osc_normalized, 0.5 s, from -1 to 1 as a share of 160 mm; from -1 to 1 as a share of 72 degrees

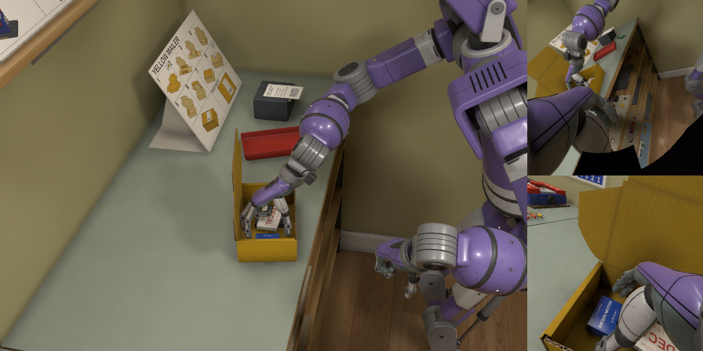R 543 160 864, -2 31 -95, 100 7 0, 79, tips 15 0 125, 24 93 125, 6 94 125, -10 40 66. L 258 392 951, 0 0 -100, -50 86 0, 54, tips 15 -13 124, 24 -81 125, 6 -81 126, -10 -40 66. Base. Camera 419 1296 1921, 9 -79 -61, -100 -8 -4

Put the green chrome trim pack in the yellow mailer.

[-0.133, -0.360, 0.362, -0.022, -0.014, 0.056, -0.64, 0.000, 0.000, 0.000, 0.000, 0.000, 0.000, -0.007, -0.005, 0.000, 0.000, 0.000, 0.000, 0.000, 0.000, 0.000, 0.000, 0.000, 0.000, -0.13, 0.000, 0.000, 0.000, 0.000, 0.000, 0.000, 0.000, 0.000, 0.000, 0.000, 0.000, 0.000, 0.000, 0.000, 0.000]
